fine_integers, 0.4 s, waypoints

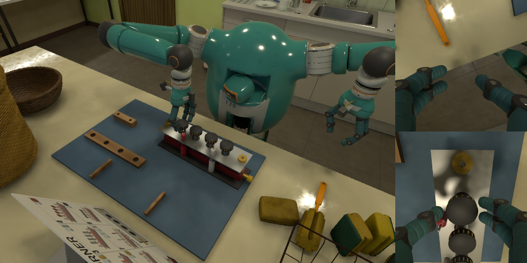R 366 -173 136, 1 0 -100, -97 23 -1, 47, tips 0 -33 146, 12 31 146, -12 32 147. L 318 313 190, -1 0 -100, -64 -77 1, 37, tips 0 28 146, 12 -27 147, -12 -26 146. Base. Camera 970 66 683, -71 -21 -67, -31 95 2
36595,-17348,13620,-19429,24567,-43,4682,0,-3262,14576,1151,3086,14648,-1151,3172,14696,31788,31290,18966,29467,-10636,-190,3745,0,2788,14584,1151,-2696,14676,-1152,-2640,14646,0,0,0

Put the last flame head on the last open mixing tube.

36594,-17351,14121,-19427,24567,-45,4921,0,-3333,14579,1152,3249,14646,-1151,3258,14695,31779,31271,18979,29468,-10633,-186,3724,0,2784,14590,1151,-2743,14598,-1151,-2609,14617,0,18,-4
